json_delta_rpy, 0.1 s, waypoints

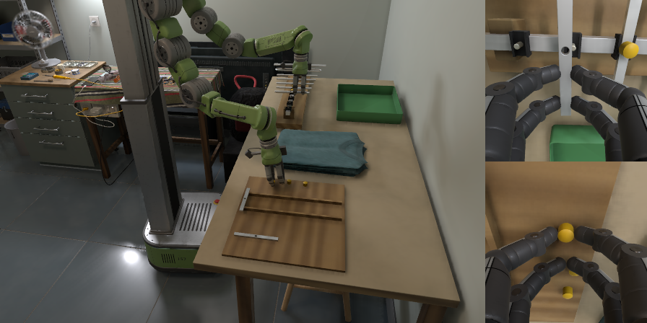R 487 -448 29, 19 -1 -98, 4 100 0, 15, tips 18 -15 147, 18 16 146, -18 8 147, -18 -8 147. L 589 127 132, 0 0 -100, 13 99 0, 7, tips 18 10 146, 18 -12 146, -18 -11 146, -18 11 146. Base. Camera 481 -1554 827, -9 84 -54, 100 8 -4

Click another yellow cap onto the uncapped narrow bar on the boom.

{"right": {"position": {"x": 8.8, "y": 62.9, "z": 47.4}, "rotation": {"roll": 0.2, "pitch": 0.1, "yaw": -0.1}, "grip": 0.00, "thumb": {"thumb_x": 0.0, "thumb_y": 12.8, "thumb_z": -4.7}, "index": {"index_x": 0.0, "index_y": -16.4, "index_z": -6.2}, "middle": {"middle_x": 0.0, "middle_y": -15.2, "middle_z": -7.7}, "ring": {"ring_x": 0.0, "ring_y": 15.1, "ring_z": -7.7}}, "left": {"position": {"x": 0.0, "y": 0.1, "z": 0.3}, "rotation": {"roll": -0.2, "pitch": 0.0, "yaw": -0.7}, "grip": 0.00, "thumb": {"thumb_x": 0.0, "thumb_y": -12.5, "thumb_z": -5.4}, "index": {"index_x": 0.0, "index_y": 16.5, "index_z": -7.5}, "middle": {"middle_x": 0.0, "middle_y": 17.0, "middle_z": -8.0}, "ring": {"ring_x": 0.0, "ring_y": -15.3, "ring_z": -6.2}}, "base": {"forward": -0.2, "left": 0.3, "turn_left": 0.0}}
